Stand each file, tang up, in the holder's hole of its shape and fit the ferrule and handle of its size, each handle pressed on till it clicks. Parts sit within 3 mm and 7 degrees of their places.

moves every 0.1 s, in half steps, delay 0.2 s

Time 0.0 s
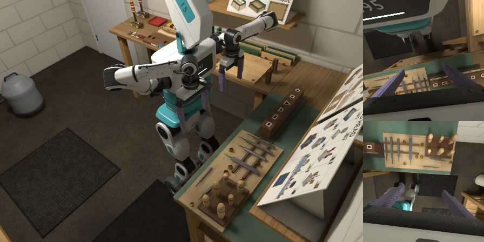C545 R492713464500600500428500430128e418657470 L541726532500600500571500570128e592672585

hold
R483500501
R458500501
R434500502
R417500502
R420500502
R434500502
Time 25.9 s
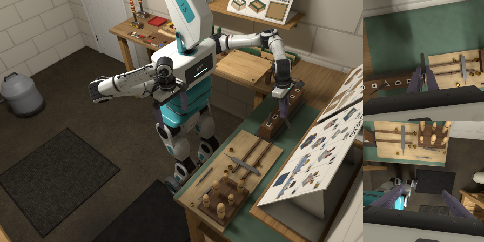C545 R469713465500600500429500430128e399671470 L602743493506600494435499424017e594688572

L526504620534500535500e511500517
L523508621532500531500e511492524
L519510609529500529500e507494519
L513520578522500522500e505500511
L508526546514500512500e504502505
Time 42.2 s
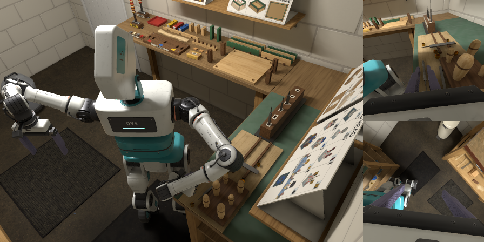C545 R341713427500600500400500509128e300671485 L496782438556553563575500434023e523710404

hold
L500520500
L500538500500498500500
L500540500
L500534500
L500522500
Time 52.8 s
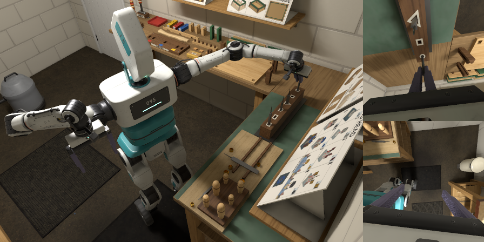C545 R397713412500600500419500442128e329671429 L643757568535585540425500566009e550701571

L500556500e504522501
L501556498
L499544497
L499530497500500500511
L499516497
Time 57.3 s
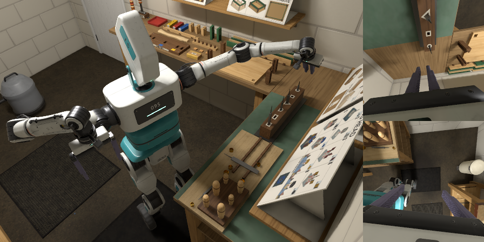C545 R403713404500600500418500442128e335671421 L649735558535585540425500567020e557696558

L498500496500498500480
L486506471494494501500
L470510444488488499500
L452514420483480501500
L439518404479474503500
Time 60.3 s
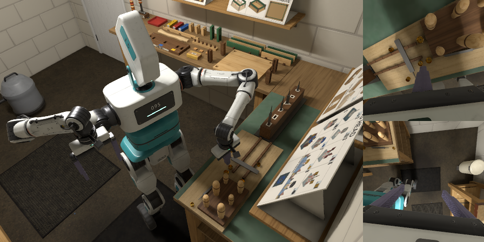C545 R403713404500600500418500442128e335671421 L522779444507599513420513441000e554700499

L426524420483488508500
L443518438486490507500
L462512456489494505500
L481504475
hold
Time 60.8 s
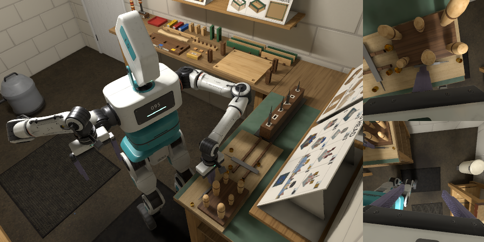C545 R403713404500600500418500442128e335671421 L504785425501600501426501433000e545705485

hold
hold
hold
hold
L502516501499498502500e500498500
L501532503e502508501
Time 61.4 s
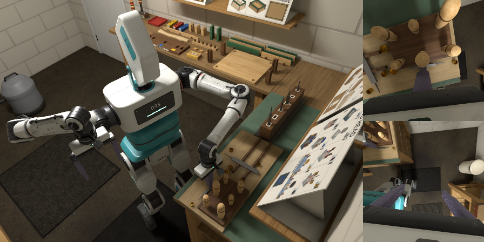C545 R403713404500600500418500442128e335671421 L503785424500600500426500433000e545705485

L501532503
L500526500
L500514500
hold
L495506504
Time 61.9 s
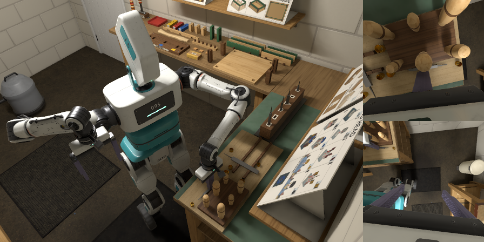C545 R403712404500600500418500442128e335671421 L504791424500600500427500432000e545707485

L492506509
L488506511
L491506511
L494506508
L498504506
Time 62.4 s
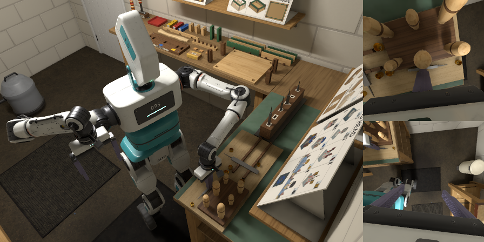C545 R403713404500600500418500442128e335671421 L502791426500600499427500432000e545707485

L498492503
L499480502502500501521
L500470500500500500500
L500472500
L500482500
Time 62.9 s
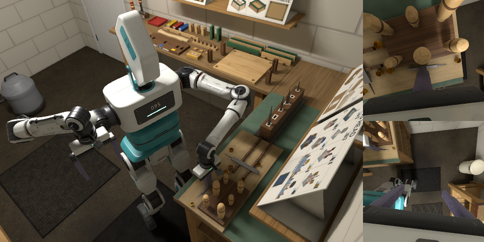C545 R403713404500600500418500442128e335671421 L502789426500600500427500432000e546705486

hold
hold
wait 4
L499500502
hold
hold
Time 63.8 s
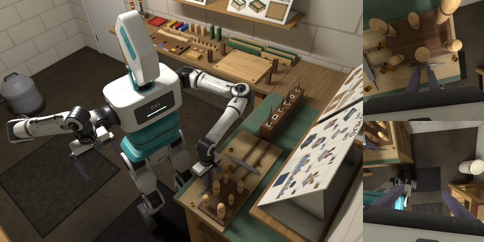C545 R403713404500600500418500442128e335671421 L502786426500600500427500432021e546704486

L500500500
hold
L500500500501498498500
L499500497501488496500
L496500495500474493500
L496498492498462489500
L497498491499454487500
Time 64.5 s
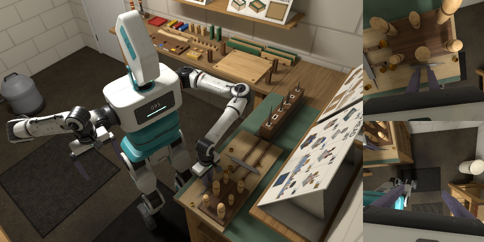C545 R403713404500600500418500442128e335671421 L501786426502600500431501427021e544703484

L496498492500450486500
L496498492499450483500
L496498492499448483500
L496496492498448484500
L494496494498448484500
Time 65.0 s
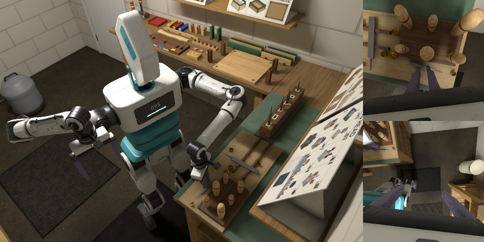C545 R403713404500600500418500442128e335671421 L500785424515599503470508405021e536701477

L494498494500448486500
L493498493500448486500
L493498493499448483500
L493496496499448483500
L493496496498450484500
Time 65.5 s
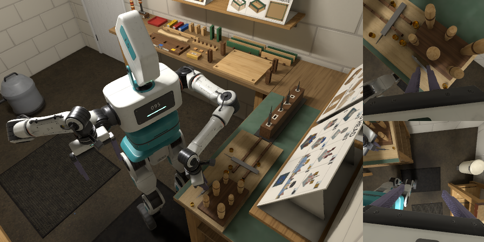C545 R403713404500600500418500442128e335671421 L498784422525596513521508403021e526701469

L493498496500452486500
L492498494499458487500
L493498496499468490500
L497500498500478493500
L498500499499488497500
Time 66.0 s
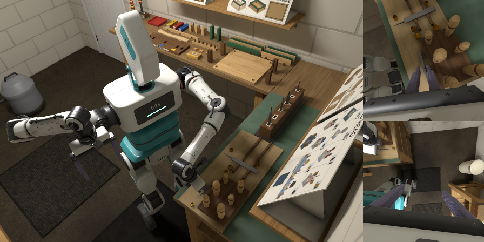C545 R403713404500600500418500442128e335671421 L497783420530592525562501422021e517703463

hold
hold
hold
hold
L500520500
L502538501
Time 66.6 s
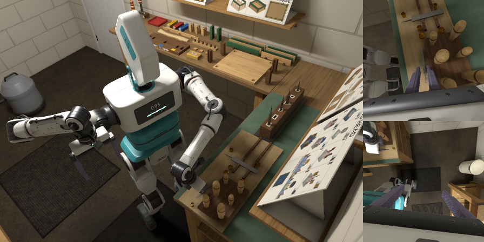C545 R403713404500600500418500442128e335671421 L496783420530591528568500427021e516703463

L503542499
L500536500
L498522499
hold
L500500500
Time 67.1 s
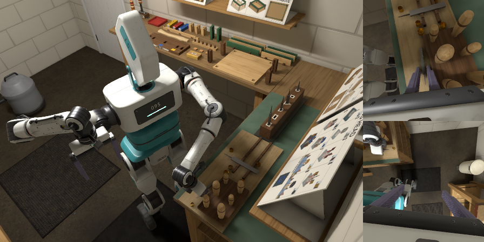C545 R403713404500600500418500442128e335671421 L496792420530591528568500427021e515709462

L500498500498498499479
hold
L500500500500500500500
hold
hold
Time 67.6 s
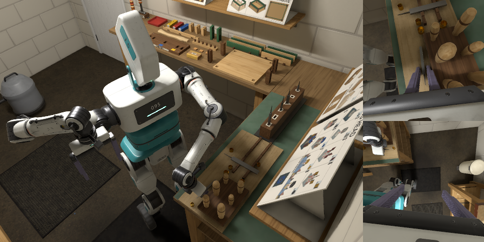C545 R403713404500600500418500442128e335671421 L496792420530591527569499427008e515708462

hold
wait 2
L502472504502500501500
L508444513504502505500
L526430537506504516500
L541428561511506524500e581442551
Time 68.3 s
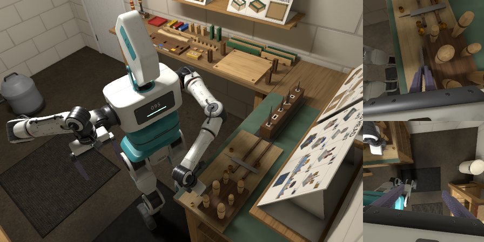C545 R403713404500600500418500442128e335671421 L497786421529592528568501427008e517705463

L553426569511508524500e581434563
L563424564507506519500e571430571
L581428544498502503500e554430570
L596434525490496486500e539438564
L598442519489492481500
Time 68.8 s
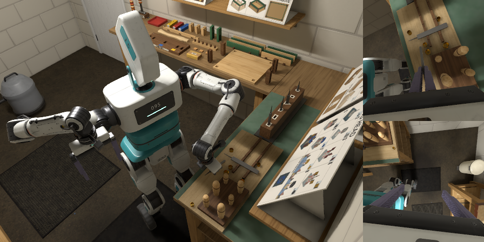C545 R403713404500600500418500442128e335671421 L513766437516594530562514423008e538687481

L592450518492492483500
L577462508498494484500
L554474498506496484500
L528488494
L508496496
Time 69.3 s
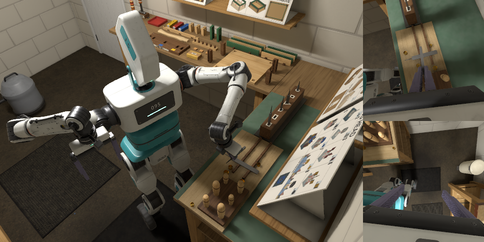C545 R403712404500600500418500442128e335671421 L535754440528592527568501427008e542679491

hold
hold
B500500501
B500500508
B500500521
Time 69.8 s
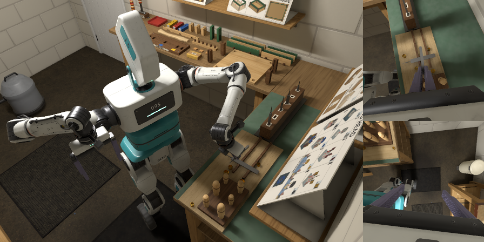C545 R403713404500600500418500442128e335671421 L536754440530591527568500427008e542679491

L502500501500498500500 B500500536
R503500499 L503500502 B500500549
R503500499 B500500559
L501500503 B500500567
R502500501 B500500571
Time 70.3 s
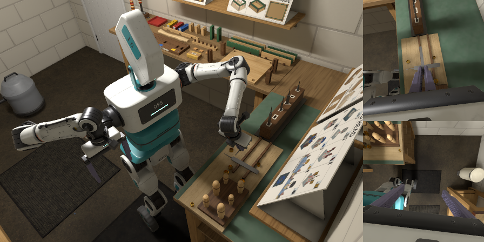C545 R419713401500600500428500431128e349671408 L546754457525591532579500438008e543679508

B500500571
L500500500 B500500567
B500500561
B500500552
B500500540
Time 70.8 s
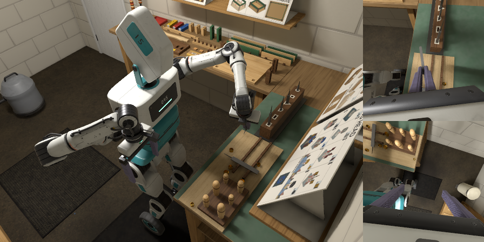C545 R448713403500600500448500414128e378670391 L555754489516592537592500461008e540679538

R498500499 B500500526
L499498497 B500500511
R497500498 L499498494
hold
L500500500
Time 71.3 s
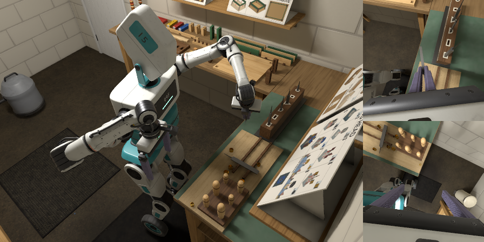C545 R457713405500600500456500410128e388671387 L557754500513592538595500469008e537679547

hold
hold
hold
hold
L509500523488494497500
L521502548476486493500
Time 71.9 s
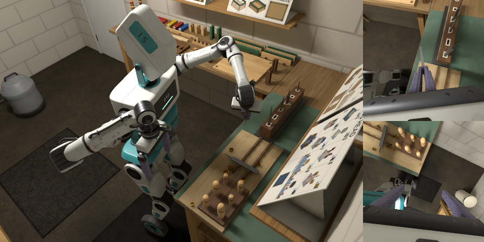C545 R457713404500600500456500410128e388671387 L557754499513591538595500469008e537679547

L533502570465478491500
L540500581459474490500
L541500587454474489500
L545498588453474488500
L553498583453472488500
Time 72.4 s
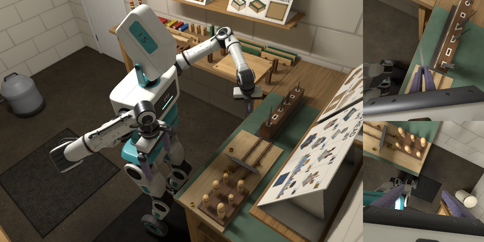C545 R457713404500600500456500410128e388671387 L564754516516598513598485487008e534683585

L560496576454472489500
L567496569456472487500
L573496563454472486500
L583494555454472486500
L590492548454472486500
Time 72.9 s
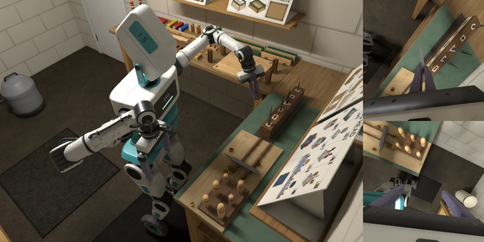C545 R457713404500600500456500410128e388671387 L580754537530592475594476522008e516701617

L598492541453472488500
L604490538451472487500
L608490533452472485500
L610490530454472486500
L607488528456474487500
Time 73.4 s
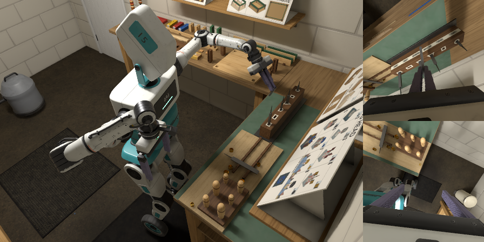C545 R457713404500600500456500410128e388671387 L607751549550569448581483556008e508708623

L598490526460476488500
L572506522471480490500
L543520512483488493500
L518516502492494497500
hold
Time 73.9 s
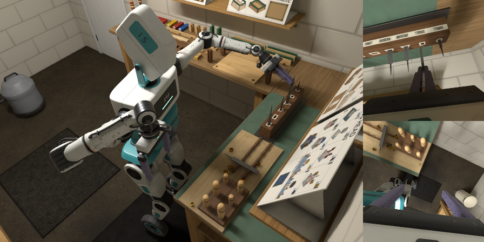C545 R457713404500600500456500410128e388671387 L631751557568543441566498575008e514709619

L499500497
L499500497
hold
L499500497498500499500
hold
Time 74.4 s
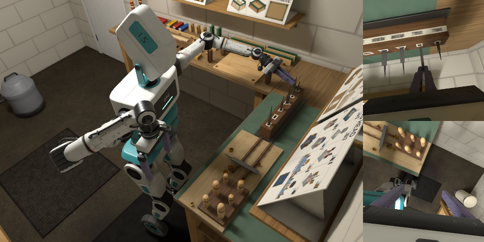C545 R457713404500600500456500410128e388671387 L632752557569541441565499576008e515709618

hold
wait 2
L500502500
L499506497
L499508497
L499508497
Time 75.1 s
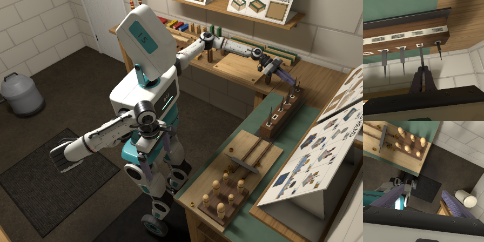C545 R457713404500600500456500410128e388671387 L632753557570541441565500576008e515709618

L500510500500502500500
L500510500
L500508500
hold
hold
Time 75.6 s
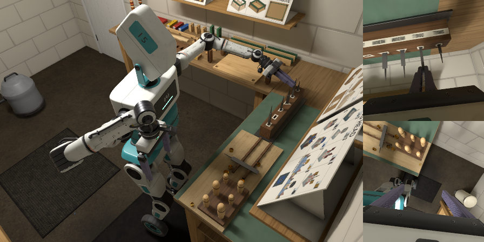C545 R457713404500600500456500410128e388671387 L632756556569541440566500575008e516710618

hold
L500522500
L500546500
L499556502
L499556502
L500546500
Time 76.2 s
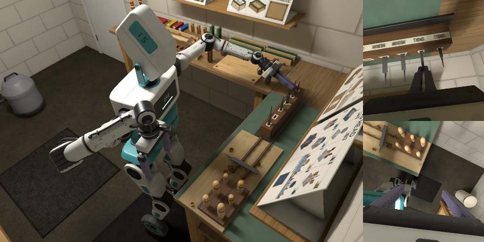C545 R457713404500600500456500410128e388671387 L632762556569541440566500575008e517713617

L500532500500500500511
L499516502
hold
hold
hold
